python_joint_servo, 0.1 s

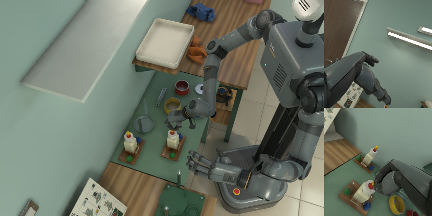R joints 39 27 -72 92 8 -84 104, 555 -34 210, 3 2 -100, 90 -44 2, 2, tips 18 39 123, 24 48 119, 6 65 127, -14 43 56. L joints 7 25 38 124 86 -72 30, 523 332 609, 32 -89 -31, -91 -20 -36, 96, tips 17 13 122, 29 -106 124, 6 -107 125, -18 -107 121. Torso joints 863. Base. Camera 734 792 1564, -9 -58 -81, -98 19 -3
right.servo_j([0.687, 0.464, -1.261, 1.599, 0.133, -1.475, 1.811])
right.gripper.move(0.002)
right.move_thumb(0.018, 0.039, 0.123)
right.move_index(0.024, 0.048, 0.119)
right.move_middle(0.006, 0.065, 0.127)
right.move_ring(-0.014, 0.043, 0.056)
left.servo_j([0.124, 0.428, 0.659, 2.168, 1.494, -1.254, 0.517])
left.gripper.move(0.096)
left.move_thumb(0.017, 0.013, 0.122)
left.move_index(0.029, -0.106, 0.124)
left.move_middle(0.006, -0.107, 0.125)
left.move_ring(-0.018, -0.107, 0.121)
torso.move(0.863)
base.move(0.000, 0.000, 0.000)

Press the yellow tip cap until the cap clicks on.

right.servo_j([0.687, 0.461, -1.262, 1.590, 0.136, -1.471, 1.809])
right.gripper.move(0.000)
right.move_thumb(0.019, 0.046, 0.121)
right.move_index(0.024, 0.047, 0.119)
right.move_middle(0.006, 0.067, 0.128)
right.move_ring(-0.013, 0.043, 0.056)
left.servo_j([0.127, 0.429, 0.655, 2.161, 1.491, -1.252, 0.515])
